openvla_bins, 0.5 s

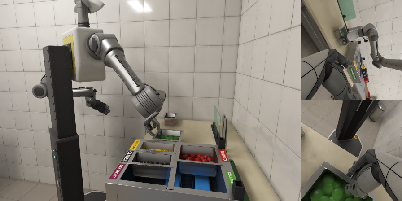R 32 205 1145, 42 91 7, -86 37 34, 12, tips 16 32 135, 25 61 136, 7 61 136, -11 44 71. L -331 31 1198, 3 -3 -100, -90 -43 -1, 104, tips 9 10 133, 25 -112 135, 6 -113 135, -11 -113 131. Base. Camera 490, -1 -98 -21

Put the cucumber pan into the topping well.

129 128 127 128 128 128 0 129 136 127 128 124 127 128 123 126 128 128 128 128 128 128 128 128 128 255 128 128 128 128 128 128 128 128 128 128 128 128 128 128 128
